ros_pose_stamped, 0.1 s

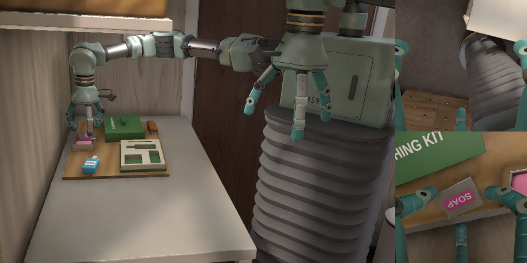R 312 -720 48, 0 0 -100, 100 2 0, 71, tips 0 -43 146, 38 22 147, -37 22 146. L 452 25 294, 0 0 -100, 0 -100 0, 142, tips 0 82 147, 71 -41 147, -71 -41 147. Base. Camera 1067 247 488, -78 -53 -34, -58 81 6
right_pose: {position: {x: 0.3121, y: -0.7205, z: 0.0479}, orientation: {x: -0.700, y: -0.714, z: -0.001, w: 0.001}}
right_gripper: {position: 0.0707}
right_thumb: {thumb_x: 0.0000, thumb_y: -0.0431, thumb_z: 0.1463}
right_index: {index_x: 0.0378, index_y: 0.0218, index_z: 0.1466}
right_middle: {middle_x: -0.0373, middle_y: 0.0220, middle_z: 0.1463}
left_pose: {position: {x: 0.4520, y: 0.0255, z: 0.2936}, orientation: {x: -1.000, y: 0.000, z: 0.001, w: 0.001}}
left_gripper: {position: 0.1421}
left_thumb: {thumb_x: 0.0000, thumb_y: 0.0820, thumb_z: 0.1466}
left_index: {index_x: 0.0711, index_y: -0.0411, index_z: 0.1465}
left_middle: {middle_x: -0.0711, middle_y: -0.0410, middle_z: 0.1465}
base: {forward: 0.0000, left: 0.0000, turn_left: 0.000}

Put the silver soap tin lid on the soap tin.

right_pose: {position: {x: 0.3113, y: -0.7224, z: 0.0462}, orientation: {x: -0.709, y: -0.706, z: -0.001, w: 0.002}}
right_gripper: {position: 0.0710}
right_thumb: {thumb_x: 0.0000, thumb_y: -0.0432, thumb_z: 0.1463}
right_index: {index_x: 0.0375, index_y: 0.0213, index_z: 0.1467}
right_middle: {middle_x: -0.0374, middle_y: 0.0222, middle_z: 0.1463}
left_pose: {position: {x: 0.4516, y: 0.0258, z: 0.2938}, orientation: {x: -1.000, y: 0.000, z: 0.001, w: 0.000}}
base: {forward: 0.0000, left: -0.0001, turn_left: 0.000}
